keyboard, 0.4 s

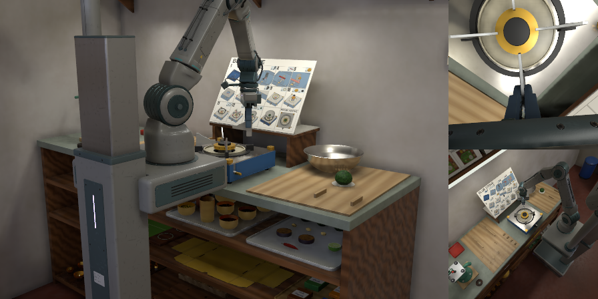R 86 334 1797, -1 100 0, -8 0 100, 4. Base. Camera 508, 0 23 97, 100 0 0

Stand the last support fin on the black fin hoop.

> d2 f9 s2 x4
